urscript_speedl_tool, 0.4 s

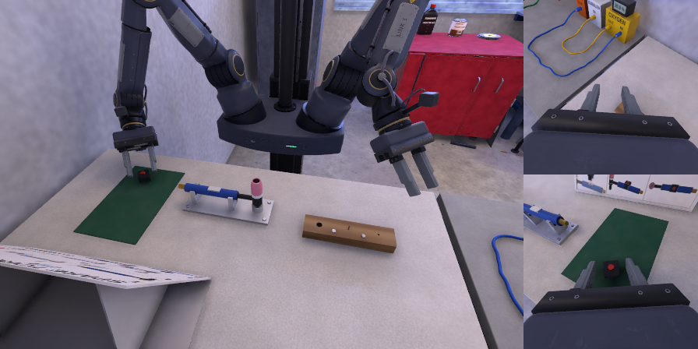R -352 481 587, 26 58 -77, -95 0 -31, 54. L 310 369 387, 34 62 -71, -90 0 -44, 40. Base. Camera 519, -1 65 76, 100 2 0

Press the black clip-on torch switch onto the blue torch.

speedl(in_tool([0.000, -0.001, 0.001, 0.00, 0.00, 0.00]), a=5) # right
rq_move(225) # right
speedl(in_tool([0.000, 0.000, 0.000, 0.00, 0.00, 0.00]), a=5) # left
rq_move(163) # left
set_base([0.000, 0.000, 0.000])
